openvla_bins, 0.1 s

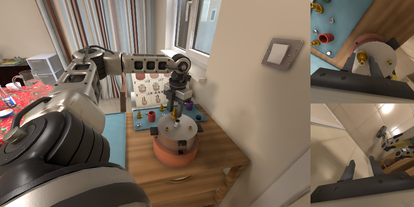R 387 437 -130, 0 84 54, -97 -13 20, 44. L 87 37 545, 0 84 54, 61 43 -67, 40. Base. Head 55 33. Camera 493, 0 -84 -54

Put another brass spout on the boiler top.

128 128 128 128 128 128 102 128 119 123 128 124 126 93 128 128 128 128 128
